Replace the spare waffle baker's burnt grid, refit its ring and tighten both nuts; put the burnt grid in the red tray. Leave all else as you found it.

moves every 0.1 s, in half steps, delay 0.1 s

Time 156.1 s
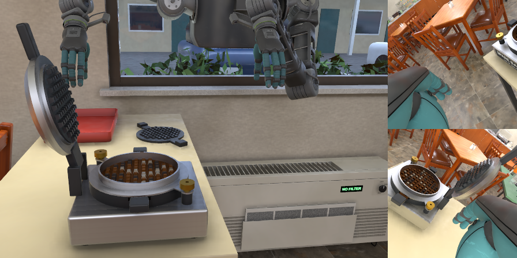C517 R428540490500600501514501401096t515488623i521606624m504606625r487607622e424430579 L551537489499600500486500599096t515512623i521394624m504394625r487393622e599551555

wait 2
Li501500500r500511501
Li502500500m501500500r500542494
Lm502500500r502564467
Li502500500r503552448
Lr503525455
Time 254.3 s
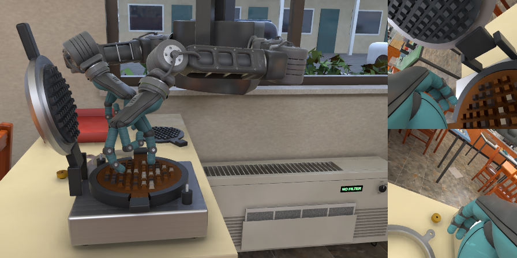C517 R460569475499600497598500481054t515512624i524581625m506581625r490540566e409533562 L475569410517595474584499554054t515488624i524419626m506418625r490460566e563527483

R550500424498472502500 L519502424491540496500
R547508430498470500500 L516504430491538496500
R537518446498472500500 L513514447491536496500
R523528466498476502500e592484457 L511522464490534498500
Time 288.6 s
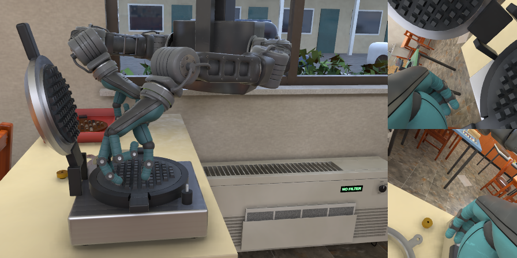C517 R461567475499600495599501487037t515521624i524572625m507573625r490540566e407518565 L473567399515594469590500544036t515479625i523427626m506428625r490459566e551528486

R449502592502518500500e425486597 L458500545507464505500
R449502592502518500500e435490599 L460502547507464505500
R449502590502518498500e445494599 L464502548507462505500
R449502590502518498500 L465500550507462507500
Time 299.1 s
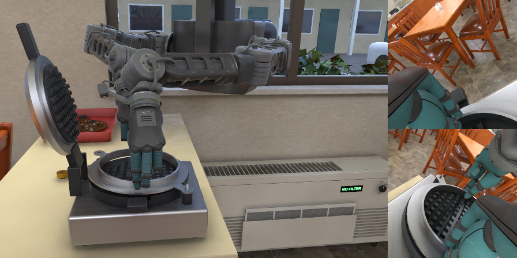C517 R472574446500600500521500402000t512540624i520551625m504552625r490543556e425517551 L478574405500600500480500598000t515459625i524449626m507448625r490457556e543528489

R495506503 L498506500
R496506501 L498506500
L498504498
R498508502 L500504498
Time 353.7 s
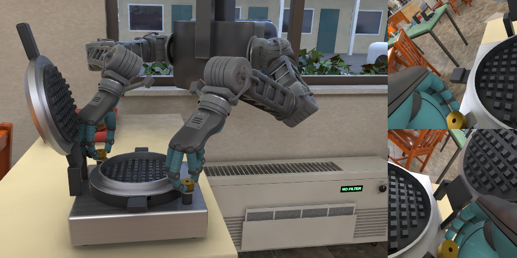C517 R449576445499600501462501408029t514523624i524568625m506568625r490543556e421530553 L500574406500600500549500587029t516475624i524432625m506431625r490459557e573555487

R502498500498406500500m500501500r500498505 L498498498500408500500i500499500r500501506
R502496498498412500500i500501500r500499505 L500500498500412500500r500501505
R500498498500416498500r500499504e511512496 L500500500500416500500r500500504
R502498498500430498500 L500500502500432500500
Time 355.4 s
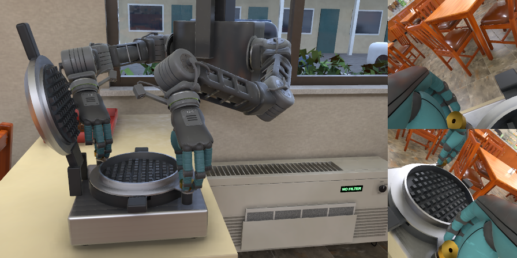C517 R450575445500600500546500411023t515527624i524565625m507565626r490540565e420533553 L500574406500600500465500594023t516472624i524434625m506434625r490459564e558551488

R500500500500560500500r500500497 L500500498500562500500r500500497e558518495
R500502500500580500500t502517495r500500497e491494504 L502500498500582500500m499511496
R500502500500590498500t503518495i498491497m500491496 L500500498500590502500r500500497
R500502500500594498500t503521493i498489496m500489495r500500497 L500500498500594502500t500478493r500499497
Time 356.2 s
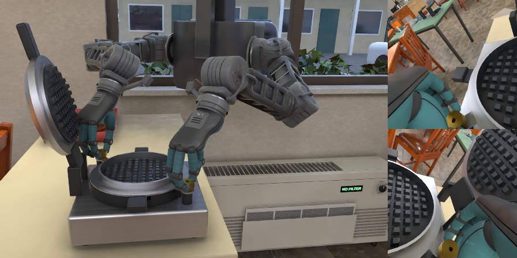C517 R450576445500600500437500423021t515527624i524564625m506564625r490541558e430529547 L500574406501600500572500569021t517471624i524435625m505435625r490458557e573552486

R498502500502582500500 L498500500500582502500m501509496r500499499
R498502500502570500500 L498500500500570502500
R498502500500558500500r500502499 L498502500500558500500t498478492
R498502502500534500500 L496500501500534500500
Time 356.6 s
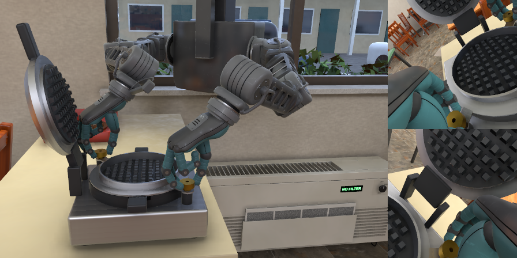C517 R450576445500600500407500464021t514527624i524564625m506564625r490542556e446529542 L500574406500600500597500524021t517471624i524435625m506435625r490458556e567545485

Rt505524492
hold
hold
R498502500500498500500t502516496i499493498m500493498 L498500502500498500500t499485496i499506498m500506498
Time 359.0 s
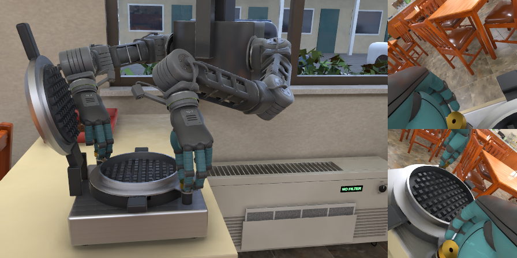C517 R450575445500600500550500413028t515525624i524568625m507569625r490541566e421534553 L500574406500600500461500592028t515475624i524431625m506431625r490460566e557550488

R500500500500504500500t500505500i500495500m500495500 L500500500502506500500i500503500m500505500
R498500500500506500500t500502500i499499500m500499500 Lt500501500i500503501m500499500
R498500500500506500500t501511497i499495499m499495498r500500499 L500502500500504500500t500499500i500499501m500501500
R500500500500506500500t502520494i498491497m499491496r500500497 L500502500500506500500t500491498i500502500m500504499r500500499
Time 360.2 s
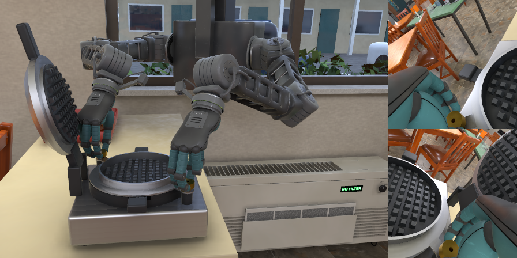C517 R450576445500600500453500412021t515528624i524564625m506564625r490541559e424528551 L500574406501600500557499582021t517471624i524435625m506434625r490460559e575554487

R496502499500600500500 L500500498502600502500
R498500500500590500500r500501498 L498500498502590502500
R498500500500576500500 L498500498500576502500t498478492r500499498
R496502499500566500500 L498502498500568500500
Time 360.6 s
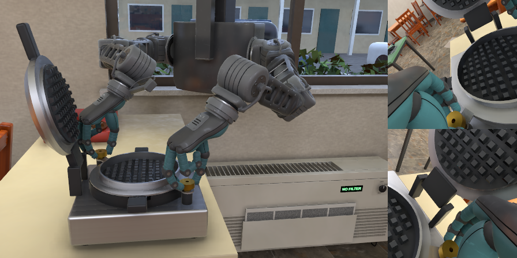C517 R450576445500600500412500453021t515528624i524564625m506564625r490542557e438527544 L500574406500600501593500537021t517471624i524435625m506435625r490459557e571550485

R496502499500548500500 L498502500500550500500
Lr500499499
R498500502 L496500499500506500500
L496500499
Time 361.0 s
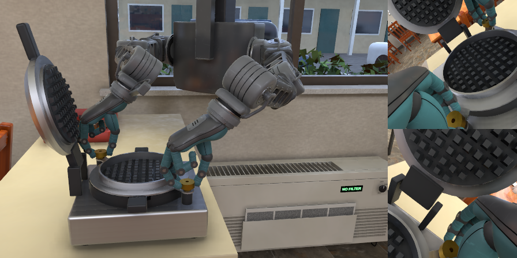C517 R450576445500600500402500478021t515527624i524564625m506564625r490542556e454527540 L500574406500600500600500509021t517471624i524435625m506435625r490457555e562540484

hold
L498500500t497477492
hold
L498500500
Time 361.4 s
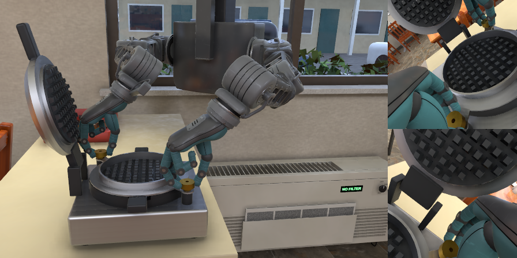C517 R450576445500600500402500478021t515527624i524564625m506564625r490542556e454527540 L500574406500600500600500509021t517471624i524435625m506435625r490457555e562539484

hold
hold
Rt501514496i499494498m500495498 L498500500500498500500t498487497i499505499m500506498
R496502499500492500500t500501500i500499500m500499500 L496500499500492500500t500499500i500501500m500501500
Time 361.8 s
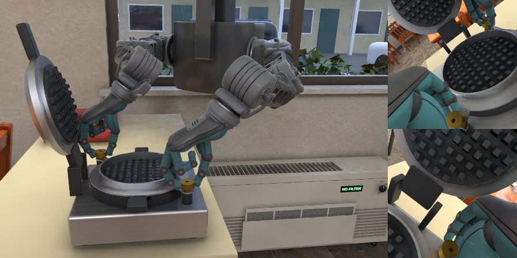C517 R450576445500600500402500478021t515527624i524564625m506564625r490542556e454527540 L500574406500600500600500509021t516471624i524435625m506434625r490457555e562540484

R496502499500470500500t500498500i500502500m500502500 L496500497500468500500t500502500i500498500m500498500
R498500500502446500500t500496500i500504500m500504500 L498502498500444500500t500502500i500497500m500497500
R500500502502432500500 L498502500500432500500
R500500500500418500500 L498500502500422500500
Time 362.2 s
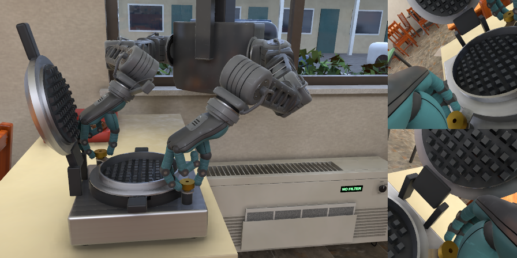C517 R449576445499600501411500454028t515523625i524567625m506567625r490542556e444527542 L500574406500600500593500536027t516475625i524433625m506432625r490457555e568547485

R500500500500406498500e402504541 L498500502500410500500
R502500500500400498500t500501500i500501500m500501500r500499504 L498500502500402500500
R502498500498398500500r500498506 L498500500500400500500
R502498500498402500500m500501500r500497507e451514529 L498498498500404502500t500500499r500500501
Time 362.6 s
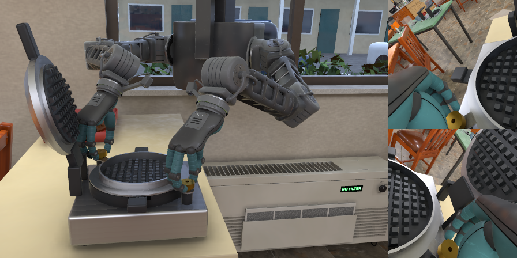C517 R449576445499600501467501405030t515523625i524569625m506569625r490541559e422530552 L500574406501600500544500590028t516475625i524432625m506431625r490457555e573555487

R500498500498408498500t500501500r500499506e470506518 L498498500500408502500
R502496498498412498500r500500504 L500498500500412500500
R500498498498416500500 L500498500502416500500
R502498498498424500500 L500500500502426498500
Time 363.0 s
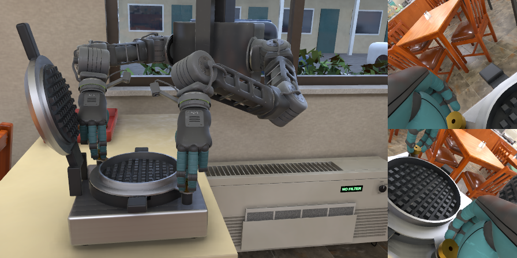C517 R450576445500600500524501403030t515524625i524569625m506569625r490540565e418531555 L500574406499600500489500599029t516475624i524432625m506431625r490457556e566554487

R502500498500454500500r500500501 L500500502500454498500t500500501r500502503
R502500500500482500500 Lt499501501i500499500r500501505
Lr500501505
Lr500501506
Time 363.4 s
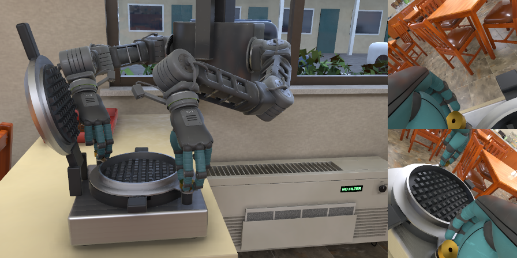C517 R450576445500600500550500413030t515524625i524569625m506569625r490540566e421534553 L500574406500600500462500592029t516476624i524431625m506431625r490459560e557550488

Lr500501505
Rt500502500m500499500 Lt500498500i500501500m500501500r500501504
R500500500500502500500t500506500i500496500m500495500 Lt500494500i500505500m500505500
R500500500500504500500 L500500500500502500500
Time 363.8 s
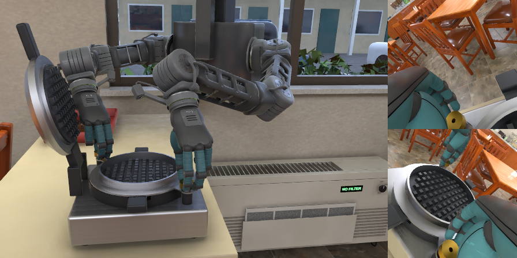C517 R450576445500600500550500413029t515525625i524569625m506569625r490540566e421534553 L500574406500600500462500592029t516475625i524431625m506432625r490460566e557550488

R500500500500504500500t500501500i500496500m500495500 L500500500500504500500t499495500i500505500m500502500
R500500500500506500500i500495500m500501500 L500502500500506500500t500495499i499502500m500503499
Rt500509498i499498500m500497499 L500502500500506500500t501486496i499505498m500507497r500499498
R498500500500506500500t501518495i499495498m500493497r500500497 L500502500500504500500t502478493i498509497m500510496r500500497
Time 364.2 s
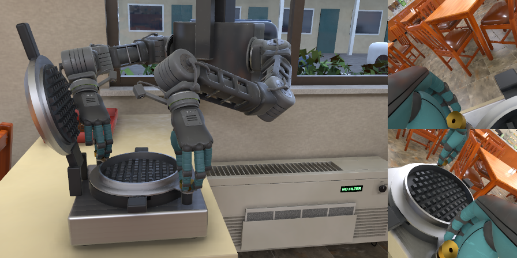C517 R450576445500600500547500412025t515525625i524565626m506566626r490540566e421534553 L500574406500600500465500594023t515473625i524434626m506434626r490460566e558551488

R498500500500524500500t502523493i498493497m500490496 L500500500500524500500t502477492i498510497m500511496
R498500500500556500500t502518495i499493498m500492497r500500497 L500500498500556500500t502477492i498511497m500512496r500500497e552514494
R500500498500576500500r500500497 L500500498500578500500r500500497
R500500498500586500500t502518495i499492498m499491497r500500497 L500500498500586500500
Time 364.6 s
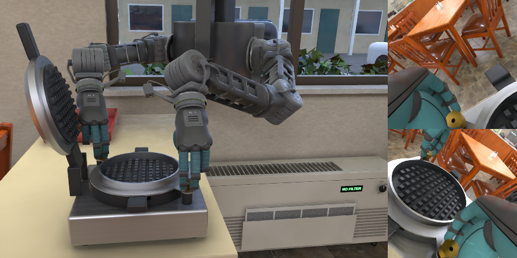C517 R450576445499600501514501401022t515528624i524565625m507565625r490540562e418531555 L500574406500600500499500600021t516471624i524435625m506435625r490460562e567553487

R498500498500590498500t502520494i498491497 L500500498502590502500t501477492r500500497
R498500498500596498500t503522493i498490497m499489496r500500497 L500500498502594502500
R498500498500598500500t503524492i498490497 L498502498500598500500
R496500499500600500500r500501497 L498502498500598500500t500477492r500499498
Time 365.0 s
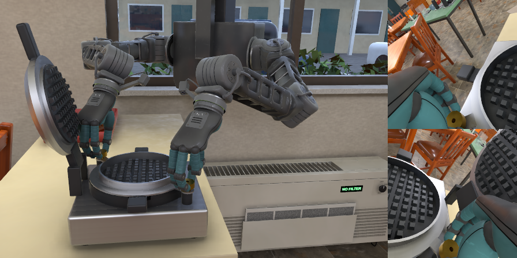C517 R450576445500600501449501414021t515528624i524564625m506564625r490540559e425528550 L500574406501600500562499578021t516471625i524435625m506435625r490460559e574554487

R496500499500598500500 L498500498500596502500
R496500499500586502500 L498502498500584502500
R496500499500572502500r500501499 L498502498500572502500m500510496r500499498
R496500499500564500500 L498502500502562500500
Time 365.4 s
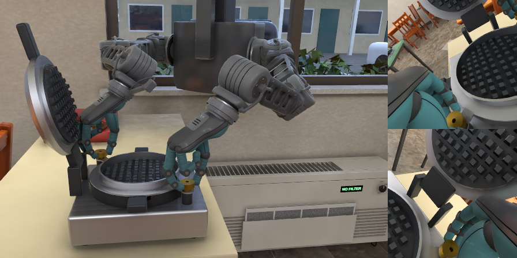C517 R450576445500600500408500461021t514528624i524564625m506564625r490541557e444528542 L500574406500600500596501528021t517471625i524435625m506435625r490458557e568546485

R496500499500542500500 L496502499502542500500
Rt504524492r500501499 L496502499500518500500
R496500501500504500500
R496500499 L496502501500500498500
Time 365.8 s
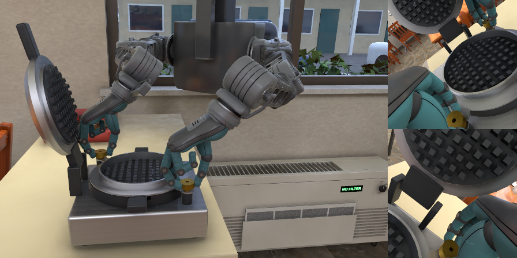C517 R450576445500600500402500479021t515528624i524564625m506564625r490542556e454528540 L500574406499600500600501509021t517471625i524435625m506435625r490458556e562540484

hold
Lt498477492r500499500
L498500500500500500500
hold
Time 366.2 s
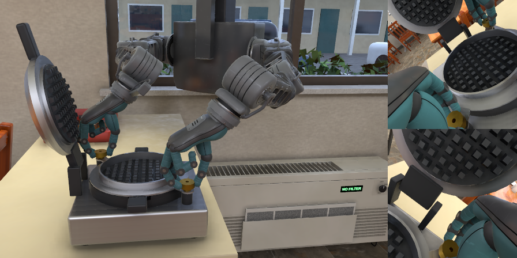C517 R450576445500600500402500479021t515528624i524564625m506564625r490543556e454528540 L500574406500600500600500509021t517471625i524435625m506435625r490457556e562539484

hold
hold
R496500499502498500500t503523492m500491496 Lt498478492i499510497
R496500499502496500500t501511498i499496499m500496499 L496500499500498500500t499489497i499505499m500505498
R496500499500490500500t500499500i500501500m500501500 L496502499500490498500t500501500i500499500m500499500
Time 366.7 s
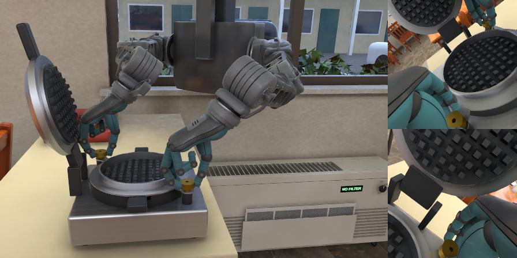C517 R450576445500600500402500479021t515528624i524564625m506564625r490543556e455528540 L500574406499600500600501509021t516471624i524435625m506435625r490457556e562540484

R496500499500468500500t500498500i500502500m500502500 L498502500502468498500t500502500i500497500m500497500
R498502500500446498500t500497500i500504500m500504500 L498502500502446498500t500503500i500496500m500496500
R500502500500432498500i500503500 L498502500500432500500
R500502502500420500500 L498500502500420500500
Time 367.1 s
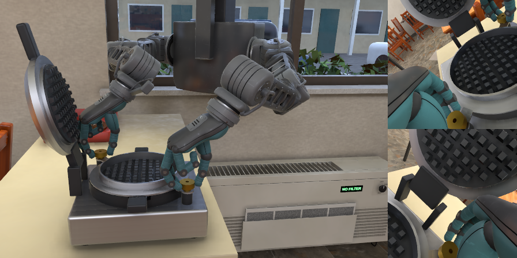C517 R449576445500600500409500459027t516524625i524566625m506566625r490543556e443528542 L500574406500600500595500530027t516475625i524432625m506433625r490457556e568546485

R502500500500408500500t499500499e406502542 L500500502500410500500
R502500500500400498500 L498500500500402500500r500501502
R502498500500396498500 L498500500500400500500r500502506
R502498500500400500500r500499502 L498498500500404502500t499500500r500502507
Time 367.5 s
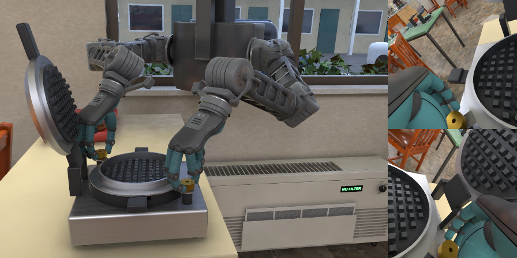C517 R449576445500600500458500409030t515523624i524568625m506568625r490543556e422531552 L500574406500600500552500586030t516476625i524431625m506431625r490457557e573555487

R500498500500406500500r500498505e472506519 L498498500500408500500r500502506
R502498498498410498500t500501500i500501500r500498506 L500498500500412500500r500501505
R500498498498414498500m501501500r500498506 L498500500500414500500
R502502500498426498500r500499505e519514486 L500500500500424498500
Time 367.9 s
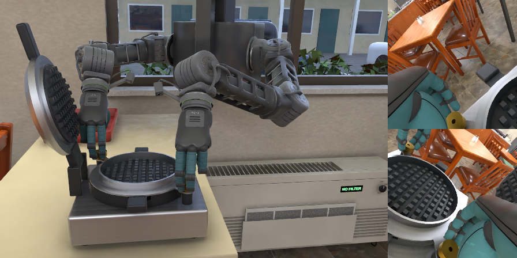C517 R449576445500600500524501403030t515523624i524569625m506568625r490541561e419534554 L500574406499600500488500599030t515476625i524431625m506431625r490460564e562553487

R502498500498456500500r500500504 L500500502500456498500
L500500500
R500500500500498500500
R502500500
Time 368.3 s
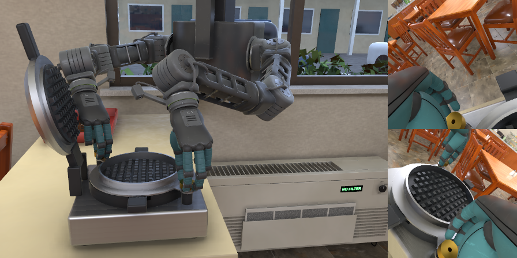C517 R450576445500600500549500413030t515524624i524569625m506569625r490540565e421534553 L500574406500600500461500592030t515476625i524431625m506431625r490460566e557550488

hold
hold
R500500500500502500500t500501500i500499500m500498500 Lt500497500i500502500m500502500
R500500500500504500500t500504500i500496500m500495500 L500500500500504500500t500494500i500505500m500505500
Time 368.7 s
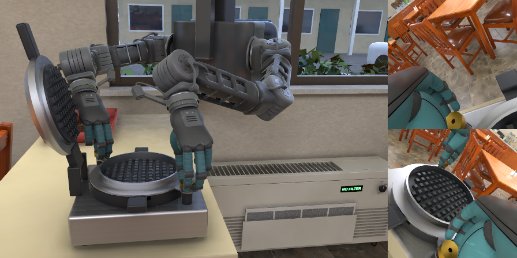C517 R450576445500600500549500413030t515524624i524569625m506569625r490540566e421534553 L500574406500600500462500592030t515476625i524431625m506431625r490460566e557550488

R500500500500504500500
R500500500500504500500t500499500i500496500m500495500 L500500500500504500500t500499500i500505500m501500500
R500500500500504500500i500496500m500499500 L500500500500506500500t500494499i499502500m500502499
R500500500500510500500t501501500i499500500 L502500500500510500500t501485496i499506498m500507497r500500498
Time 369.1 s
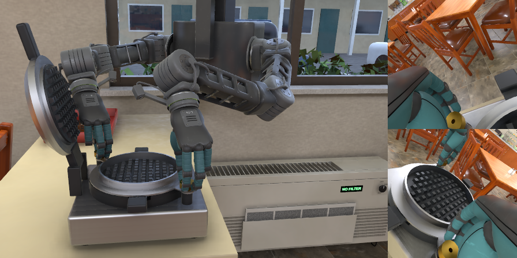C517 R450576445500600500547500412025t515525624i524566625m507565626r490540566e421534553 L500574406500600500464500593025t515474625i524435626m506433626r490460566e557550488

R498502500500538500500t501511498i499497499m500496498r500500499 L502500500500536500500t502478493i498509497m499511496r500500497
R498502502502566500500t502519496i498493498m499492497r500500497 L502502498500566500500t501483495i499507498m500508497
R502502502500580500500i499491498m499491497 L502500498500582500500t501481494i499507498m500509497r500500497e568516495
R502500500500588500500t503517495i498490497m499491496r500500497 L502500498500588500500t500479493i499508497m500510496r500500497
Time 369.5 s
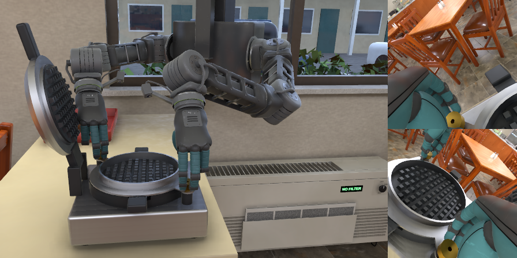C517 R449576445500600501515501401022t514528624i524566625m506564625r490540564e418531555 L499574406500600500497500600022t516472625i524436625m506434625r490460563e567554487

R502502498500592498500t503520494i498488496m500490496r500500497 L502500498500592500500t500477492i498509497m500511496
R502502498500596500500 L502500498502596502500r500499497
R500502498500598500500r500500497 L503500496502598502500
R500502498500600500500t505520494r500501497 L503500496500600502500r500499497
